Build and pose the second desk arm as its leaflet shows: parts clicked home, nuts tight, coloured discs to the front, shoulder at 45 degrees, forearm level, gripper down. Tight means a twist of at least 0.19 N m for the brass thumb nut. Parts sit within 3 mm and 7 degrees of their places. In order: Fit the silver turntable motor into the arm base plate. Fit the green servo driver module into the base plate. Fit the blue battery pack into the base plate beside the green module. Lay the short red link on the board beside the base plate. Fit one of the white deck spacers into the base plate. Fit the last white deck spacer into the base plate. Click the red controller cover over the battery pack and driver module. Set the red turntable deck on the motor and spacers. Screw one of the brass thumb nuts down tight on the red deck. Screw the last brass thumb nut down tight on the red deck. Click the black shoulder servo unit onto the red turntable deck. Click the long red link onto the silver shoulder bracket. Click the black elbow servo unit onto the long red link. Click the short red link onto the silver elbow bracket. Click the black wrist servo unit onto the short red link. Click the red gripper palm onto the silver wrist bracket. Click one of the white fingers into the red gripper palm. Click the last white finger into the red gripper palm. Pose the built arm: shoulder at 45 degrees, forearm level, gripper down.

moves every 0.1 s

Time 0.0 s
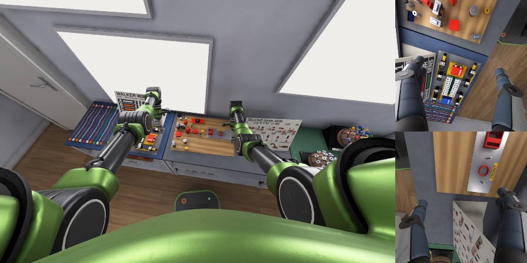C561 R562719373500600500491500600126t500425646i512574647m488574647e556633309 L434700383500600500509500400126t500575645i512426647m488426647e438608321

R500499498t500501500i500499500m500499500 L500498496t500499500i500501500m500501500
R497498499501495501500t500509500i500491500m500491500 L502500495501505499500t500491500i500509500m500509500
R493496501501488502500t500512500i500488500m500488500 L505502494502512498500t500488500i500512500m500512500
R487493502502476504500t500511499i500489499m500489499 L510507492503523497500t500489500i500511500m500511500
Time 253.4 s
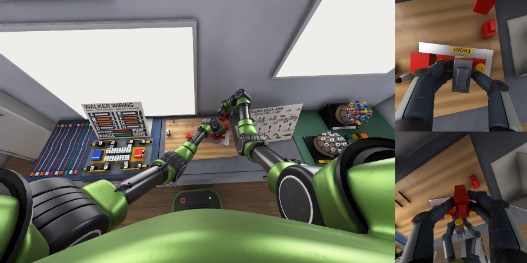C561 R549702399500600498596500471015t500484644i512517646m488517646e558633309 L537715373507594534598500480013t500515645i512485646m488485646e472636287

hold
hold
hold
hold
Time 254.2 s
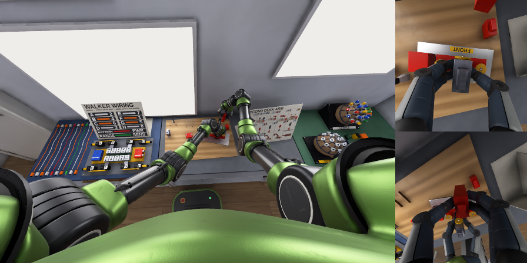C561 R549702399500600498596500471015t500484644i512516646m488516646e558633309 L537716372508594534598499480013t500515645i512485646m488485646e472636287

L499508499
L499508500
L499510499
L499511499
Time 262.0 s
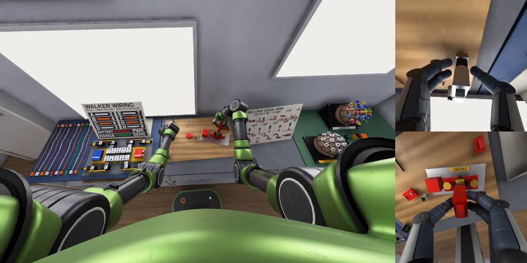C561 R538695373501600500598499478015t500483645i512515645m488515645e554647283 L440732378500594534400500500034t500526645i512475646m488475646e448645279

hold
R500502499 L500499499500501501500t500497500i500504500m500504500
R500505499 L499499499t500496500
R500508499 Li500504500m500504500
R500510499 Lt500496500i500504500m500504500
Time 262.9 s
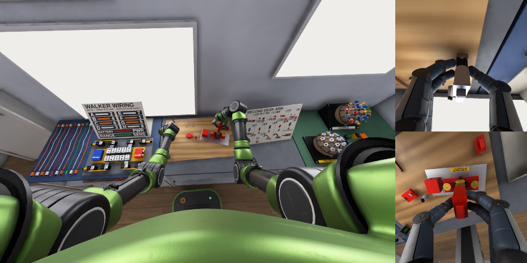C560 R538697374500600501598500478015t500483645i512515645m488515645e554647285 L440732378500594534400500501019t500519645i512483646m488483646e448645281

R501505498 Li500505500m500504500
R501501498 Lt500495498i500504498m500504498
R501498498 Lt500483492i500513494m500514494
R501496498 Lt500472484i500522489m500522489
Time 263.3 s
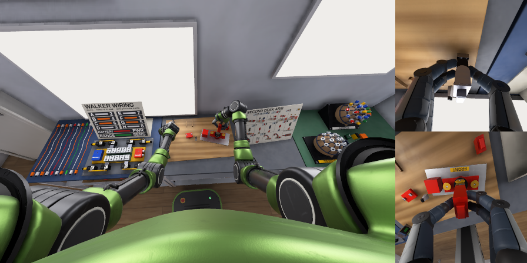C560 R538697374501600500598499478015t500484644i512516645m488516645e554647284 L440732378500594534400500501015t500517644i512485646m488485646e448645280

R500496498 Lt500470482i500524488m500524488
R500496498 Lt500471483i500525488m500525488
Lt500472485
L500499499
hold
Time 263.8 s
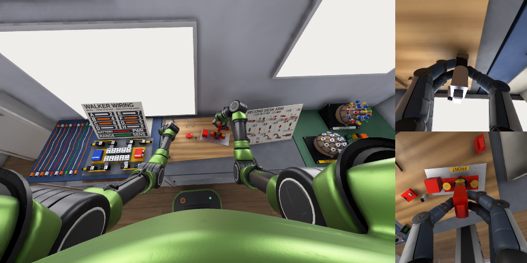C561 R538696373501600500598499478015t500484644i512516646m488516645e554648283 L440732377500594534400500501013t500515643i512485646m488485646e448645279

hold
R500498499t500524488i500481492m500481492 L500494499
R500499499500500500500t500509497i500493498m500493498 L502487499500500501500
Rt500499500i500501500m500501500 L514475500499501502500
R500499499t500498500i500502500m500502500 L528466501497501503500
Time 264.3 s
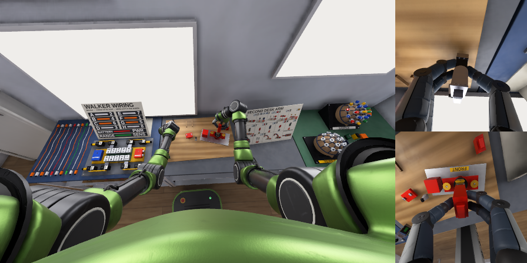C561 R538696373501600500598499478018t500482645i512517646m488517646e554648283 L441729378499594534400499501013t500515643i512485646m488485646e449646278

R500494499t500497500i500503500m500503500 L547460501496502502500
R500486499t500497500i500504500m500504500 L561459501496502502500
R500475500t500494500i500506500m500506500 L570460500497503501500
R501469502502501501500 L574462499497504500500
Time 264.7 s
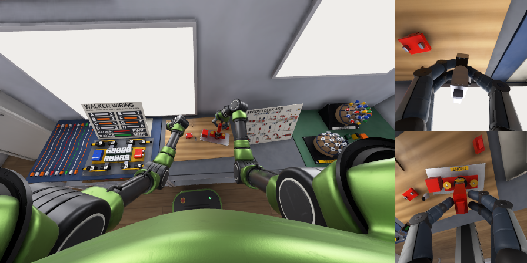C561 R538693373501600500598499478027t500478645i512521646m488522646e554647283 L458716378497595530400496504013t500515643i512485646m488485646e454644279

R512480513512503506500t500496501 L575463497498505499500
R525499525522506511500i500502501m500502501 L575463496499505498500
R538524527527505510500 L575463495499505498500
R545542522527503504500i500501500 L575462494500505498500
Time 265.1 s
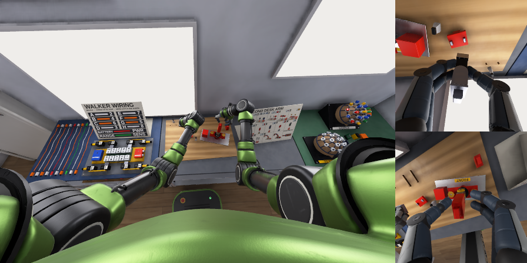C561 R544691380493598517596512475034t500474645i512525647m488525647e556648280 L482705378500596529400497509013t500515643i512485646m488485646e463642282

R545555513526497496500 L575462494500506498500
R541561506526490489500 L574462493501506497500
R532561500526483486500 L573461492501506496500
R524558497527479485500 L573461491502506496500
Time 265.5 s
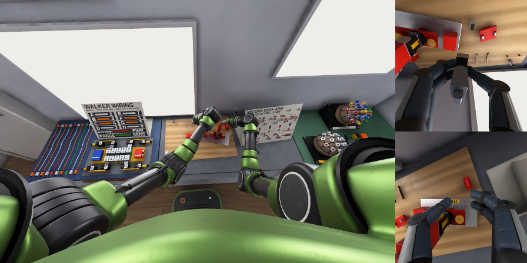C561 R557709385496590544599511487035t500474646i512525646m488525647e558650274 L506693376504595530401500515013t500515643i512485646m488485646e473637285

R515548499524480488500 L573462490502506496500
R508537502519484491500 L571464489502507496500
R503525505512490495500 L562471489502506496500
R500516506 L549480491502505497500t500473486i500526487
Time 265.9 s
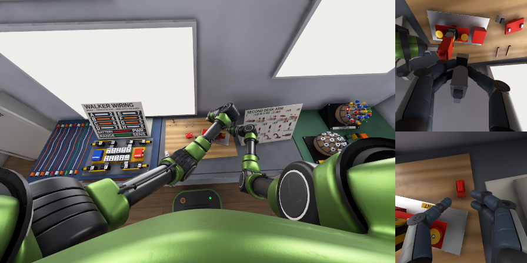C560 R561722386495578562600501507035t500474646i512525646m488525647e559650274 L529681374510594532403503522013t500515643i512485646m488485646e483631287

R499508505 L530492494501503498500
L515501496
L504505497
L500503498
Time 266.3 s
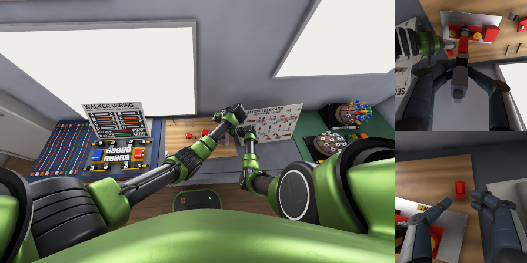C561 R561725387494577564600500509035t500474646i512525646m488525647e560650275 L537680372512594532403504525013t500515643i512485646m488485646e487628288

hold
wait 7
R499498499
L498498499
hold
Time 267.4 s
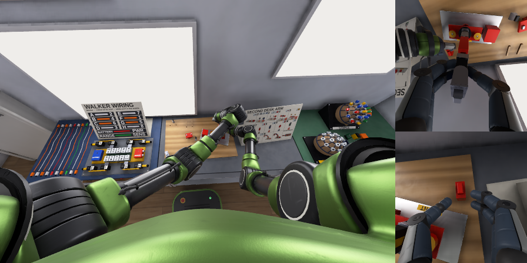C561 R561725387495577564600500509035t500474646i512525646m488525647e560650275 L537681372512594532403504525013t500515643i512485646m488485646e487628288

hold
hold
R498503502 L499500499501498499500
R497508506 L499501499501497499500
R496514512 L498502499
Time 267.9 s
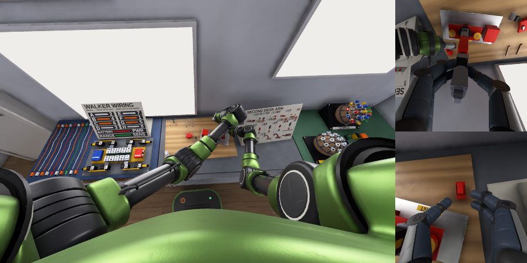C560 R561726388494577564600500509035t500474646i512525646m488525647e560649277 L537681373513594533403505523013t500515643i512485646m488485646e487628288

R496518515 L499503499
R497518515 L499504499
R498515512 L499504499
R498510508 L499503499
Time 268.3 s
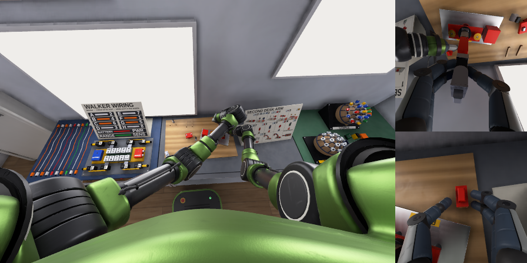C561 R560732393494577564600500509035t500474646i512525646m488525647e562646285 L537682372512594533403505522013t500515643i512485646m488485646e487628287

R499506505 L499503499
Lt500474487i500526486m500526487
hold
hold
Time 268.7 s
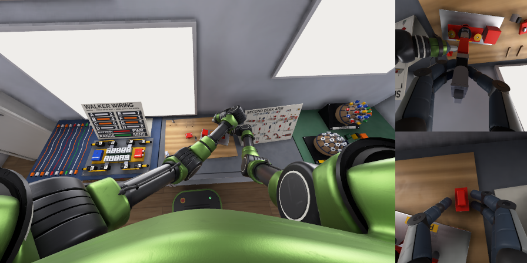C561 R560733394494577564600500509035t500474646i512525646m488525647e562645289 L537683373512594533403505522013t500515643i512486646m488485646e487628288

hold
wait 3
R499498499501500500500t500505500i500496500m500494500 L499501498
L499504499
Rt500505500i500496500m500494500 L499508499
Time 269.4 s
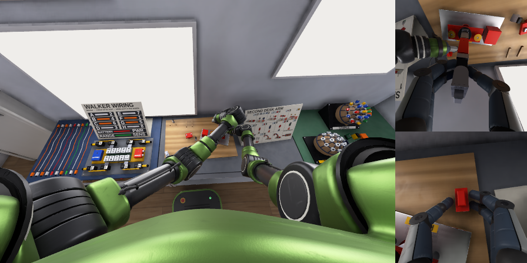C561 R560733394494576564600500509027t500478646i512522646m488521647e562645289 L537684373512594533403505522013t500515643i512486646m488485646e487628288

Rt500505500i500496500m500494500 L499509500
Rt500505500i500496500m500494500 L499509500
Rt500505500i500496500m500494500 L499510499
Rt500501500i500496500m500499499 L498510499
